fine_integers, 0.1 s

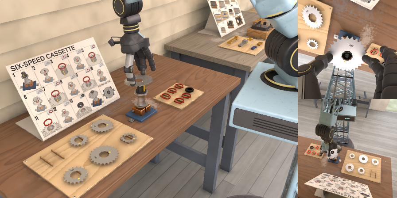R 594 52 173, -13 -1 -99, 14 -99 -1, 81, tips 0 -52 176, 30 95 177, 0 52 178, -30 95 177. Camera 19 995 693, 42 -76 -50, -87 -49 0
59416,5244,17292,-31244,-2219,2002,8081,0,-5238,17612,3034,9473,17657,0,5172,17843,-3034,9474,17656

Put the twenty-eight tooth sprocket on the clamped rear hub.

59146,5216,16978,-31249,-2220,2005,6581,0,-4279,17505,3034,9539,17603,0,3723,17687,-3034,9540,17602
